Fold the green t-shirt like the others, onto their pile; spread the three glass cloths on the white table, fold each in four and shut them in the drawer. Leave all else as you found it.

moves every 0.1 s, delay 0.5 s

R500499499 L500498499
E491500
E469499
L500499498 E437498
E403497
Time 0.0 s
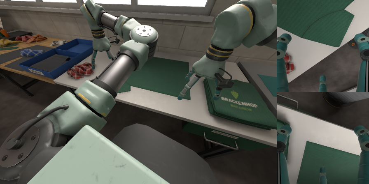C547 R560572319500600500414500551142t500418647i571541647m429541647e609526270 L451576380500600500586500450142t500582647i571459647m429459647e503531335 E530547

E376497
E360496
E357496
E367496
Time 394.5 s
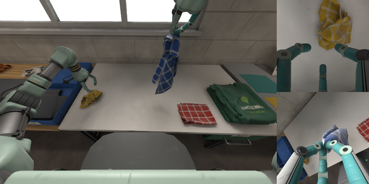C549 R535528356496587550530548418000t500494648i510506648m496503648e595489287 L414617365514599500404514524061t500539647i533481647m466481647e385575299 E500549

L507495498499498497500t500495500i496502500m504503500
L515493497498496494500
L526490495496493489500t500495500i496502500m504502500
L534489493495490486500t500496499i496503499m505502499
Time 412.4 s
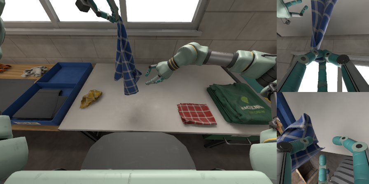C549 R516593356438577518538549422050t500467647i529516646m471516646e611543305 L476519359526582552411541479000t500505648i505497648m491493649e408512307 E500549

hold
R504501499501499502500
R510503499501497505500
R519506499502494508500
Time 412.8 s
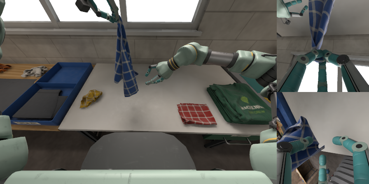C549 R516593356438577518538549422050t500467647i529516646m471516646e611543305 L476519359526582552411541479000t500505648i505497648m491493649e408512307 E500549

R526509499503491511500
R530511498503490512500
R532511498504489513500
R532511498504489514500
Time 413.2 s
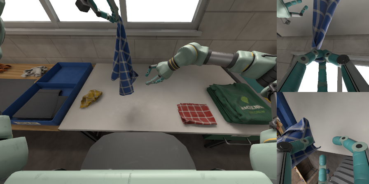C549 R518593356437575518538550422050t500467647i529516646m471516646e613545304 L476519359526582552411541479000t500505648i505497648m491493649e409512307 E500549

R531511499504489514500
R526510499503491512500
R520507499503493509500
R512503499502495506500
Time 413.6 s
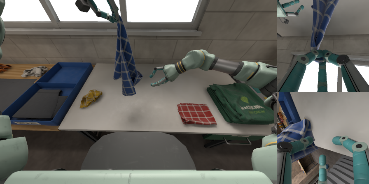C549 R526596356426566513539557428050t500467647i529516646m471516646e619554298 L476519359526582552411541480000t500505648i505497648m491493649e408512308 E500549

hold
R501499499
hold
hold
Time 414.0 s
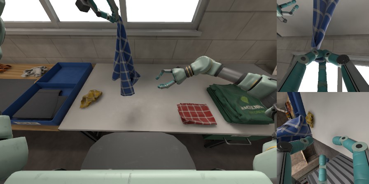C549 R534599355417556507538564434050t500467647i529516646m471516646e623561294 L476519359526582552411541480000t500505648i505497648m491493649e408512308 E500549

hold
hold
hold
R498499499
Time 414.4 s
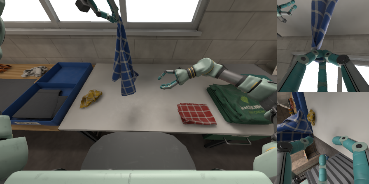C549 R536600355415553505538567436050t500467647i529516646m471516646e624564292 L476519359526582552411541479000t500505648i505497648m491493649e408512308 E500549

hold
hold
hold
hold
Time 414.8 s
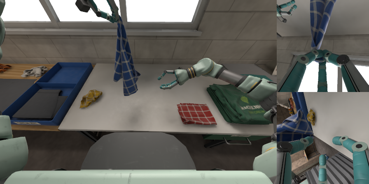C549 R536600355415553505538567436050t500467647i529516646m471516646e624564292 L476519359526582552411541479000t500505648i505497648m491493649e408512308 E500549

hold
hold
hold
hold
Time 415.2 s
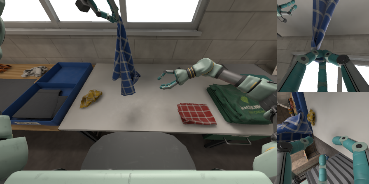C549 R536600356415553505538567436050t500467647i529516646m471516646e623564293 L476519359526582552411541479000t500505648i505497648m491493649e408512308 E500549

hold
hold
hold
hold
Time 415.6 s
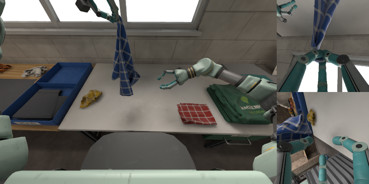C549 R536600356415553505538567436050t500467647i529516646m471516646e623564293 L476519359526582552411541479000t500505648i505497648m491493649e408512308 E500549

hold
hold
hold
hold
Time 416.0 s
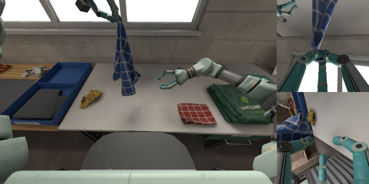C549 R536600356415553505538567436050t500467647i529516646m471516646e623564293 L476519359526582552411541479000t500505648i505497648m491493649e408512308 E500549

hold
hold
hold
hold
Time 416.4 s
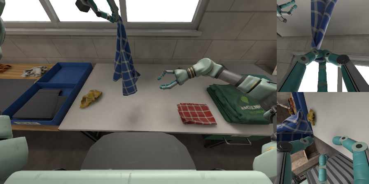C549 R536600356415553505538567436050t500467647i529516646m471516646e623564293 L476519359526582552411541479000t500505648i505497648m491493649e408512308 E500549

hold
hold
hold
hold
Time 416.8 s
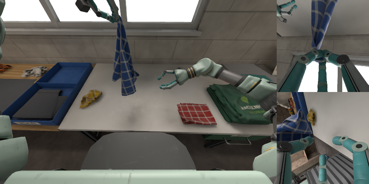C549 R536600356415553505538567436050t500467647i529516646m471516646e623564293 L476519359526582552411541479000t500505648i505497648m491493649e408512308 E500549

hold
hold
hold
hold
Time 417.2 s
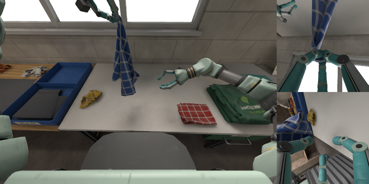C549 R536600356415553505538567436050t500467647i529516646m471516646e623564293 L476519359526582552411541479000t500505648i505497648m491493649e408512308 E500549

hold
hold
hold
R499499497500502500500 L499498500499498499500
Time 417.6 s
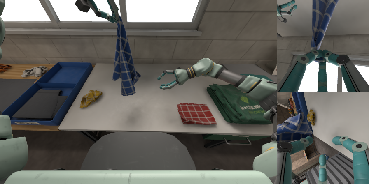C549 R536600356415553505538567436050t500467647i529516646m471516646e623564293 L476519359526582552411541479000t500505648i505497648m491493649e408512308 E500549

R499500496501503500500 L500498501499495497500
R499501494501505501500 L501499502498491494500
R499502492502506502500 L502499502497487492500
R499502492502508502500 L502499503497485490500
R499502491502508502500 L502499504497484490500e505501503
R499502491501509502500 L502499504497484490500
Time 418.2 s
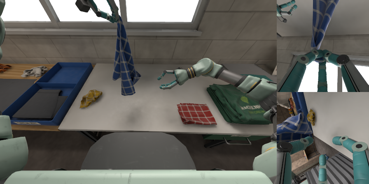C549 R536600355415553505538567436050t500467647i529516646m471516646e624564292 L476519359526582551411541479000t500505648i505497648m491493649e408512308 E500549

R498503491501508502500 L502499504496484489500
R498503492502508502500 L502499504496485489500
R497503492502508502500 L502498504497485489500
R497502492502509502500 L502499504497485490500
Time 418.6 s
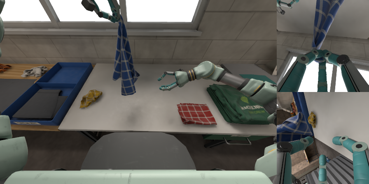C549 R536601354415551511533568435050t500467647i529516646m471516646e626565289 L477519360525581552418547467000t500505648i505497648m491493649e409511307 E500549

R497502493502509502500 L502498504497484490500
R497502494502508502500 L502498504497484490500
R498502494502508502500 L502498504497484489500
R498503494501508502500 L502499504497484489500
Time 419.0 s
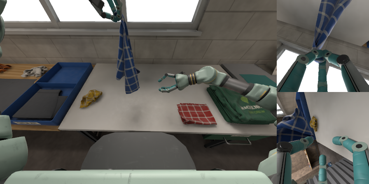C549 R536603352415549521524570433050t500467647i529516646m471516646e630566284 L478519363526581553433555450000t500505648i505497648m491493649e410510307 E500549

R497502494502508502500 L501499504496484489500
R497502495502508502500e502494498 L501499504496485489500
R497502496502508501500 L501498504496485489500
R497503497502508501500 L501499504497485489500
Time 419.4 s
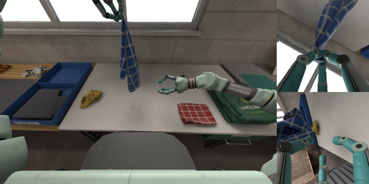C549 R535604350417547529517572432050t500467647i529516646m471516646e631566281 L479519364525580555447559439000t500505648i505496648m491493649e410509307 E500549

R496502496503507501500 L501499504497485489500
R495502496503507501500 L501499504497485489500
R494502495503506501500 L501499504496485489500
R494502495503507501500 L501499504496485489500
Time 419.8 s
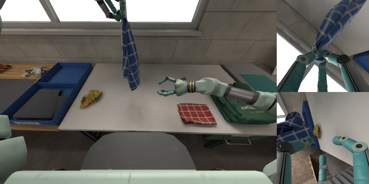C549 R535605349419545537509573432050t500467647i529516646m471516646e633565279 L480519366525579556466561428000t500505648i505496648m492493649e411508307 E500549

R494502496503507501500 L501498504496484489500
R495502497503507501500 L501498504497484489500
R495502498503507501500 L501498504497485489500
R495503498503507501500 L501499504497485489500
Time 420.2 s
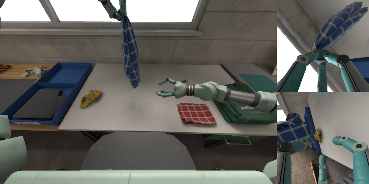C549 R535606349422543545503575434050t500467647i529516646m471516646e633562279 L481519368525578557487561422000t500505648i505496648m492493649e411507306 E500549

R494503498503508501500 L501499504496485489500
R494503498503508501500 L501499504496485489500
R494502498503508501500 L501498504496485488500
R494502498504507501500e491530494 L500499504497485488500
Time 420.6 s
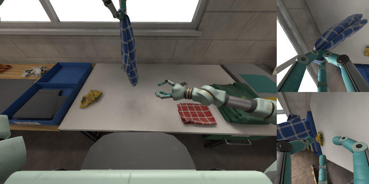C549 R533608348425540553497577437050t500467647i529516646m471516646e633573276 L482519370524578558511557419000t500505648i504496648m492493649e412505306 E500549

R494502498503507501500e489532493 L500499504497485489500
R495502499503506501500e488533492 L500499503497487491500e505502503
R496501499502505500500e488531492 L500498502498490493500
L499499501499494495500
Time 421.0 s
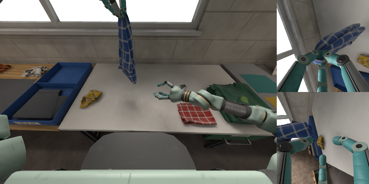C549 R532609348429538559491579439050t500467647i529516646m471516646e632580274 L482519372524577559528552420000t500505648i504496648m492493649e413504306 E500549

R499499499501502500500
hold
hold
L499498498
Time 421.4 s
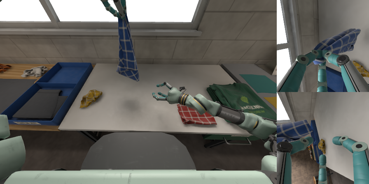C548 R530610348433535566486581443050t500467647i529516646m471516646e629589271 L483519373524577560547544424000t500505648i504496648m492493649e414504306 E500549

hold
hold
hold
hold
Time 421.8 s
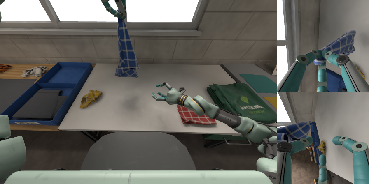C549 R530610348435534568484581444050t500467647i529516646m471516646e627594270 L483519374524576560553542426000t500505648i504496648m492493649e414504306 E500549

hold
hold
hold
hold
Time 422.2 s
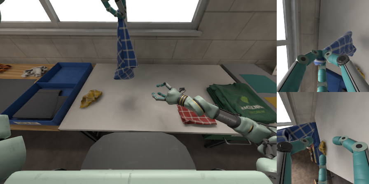C548 R530610348435534568484581444050t500467647i529516646m471516646e627595269 L483519374524576560553541426000t500505648i504496648m492493649e414504306 E500549

hold
hold
hold
hold
